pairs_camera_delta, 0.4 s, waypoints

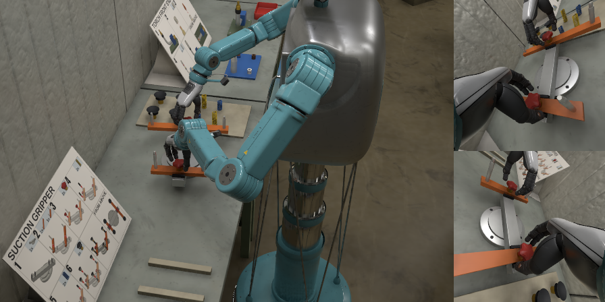R -131 -107 2083, -1 77 64, -72 43 -54, 50, tips 15 14 125, 24 80 126, 6 79 125. L -149 35 1905, 0 77 63, 61 50 -61, 50, tips 16 -14 125, 24 -79 125, 7 -80 125. Base. Camera 2167, 1 -78 -63

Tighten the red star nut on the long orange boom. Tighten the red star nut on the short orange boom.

R: position x=-1 y=-1 z=-1 rotation rx=-0.1 ry=-34.3 rz=-27.7 grip=+1 thumb thumb_x=+0 thumb_y=+0 thumb_z=+0 index index_x=+0 index_y=+0 index_z=+0 middle middle_x=+0 middle_y=-1 middle_z=+0 | L: position x=-2 y=+1 z=+0 rotation rx=+0.2 ry=-35.1 rz=-27.9 thumb thumb_x=+0 thumb_y=+0 thumb_z=+0 index index_x=+0 index_y=+0 index_z=+0 middle middle_x=+0 middle_y=+0 middle_z=+0
